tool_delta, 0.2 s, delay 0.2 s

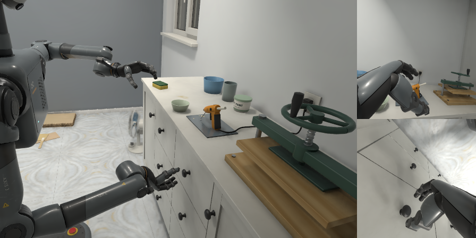R 22 609 805, 85 -7 51, -11 94 31, 60, tips 17 9 124, 27 84 125, 6 85 125, -16 85 121. L -127 266 996, 64 42 -64, -75 51 -42, 80, tips 17 1 124, 28 -95 125, 6 -95 125, -17 -95 121. Camera 689, 3 40 91, 100 -6 0

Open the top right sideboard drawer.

R501500510500500500496t500502500i500496500m500496500r500496500 L500500500500500500501t499500500i500500500m500500500r501500500
